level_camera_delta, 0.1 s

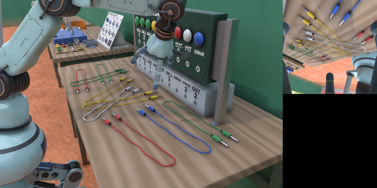R 34 284 789, -22 90 37, -81 4 -58, 142, tips 0 -82 147, 71 41 147, -71 41 147. Base. Camera 473, -1 43 90, 100 3 0

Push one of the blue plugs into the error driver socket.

R500523500t500500500i500500500 B500500500
